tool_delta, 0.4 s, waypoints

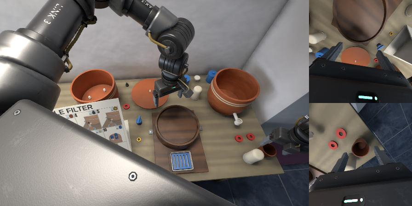R 507 633 183, 0 100 0, 90 0 -43, 78. L 59 525 356, 0 100 0, -91 0 -42, 102. Base. Head 26 57. Camera 717, 0 84 54, 100 0 0

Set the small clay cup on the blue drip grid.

R500499541499500500500 L500500500 B500500500
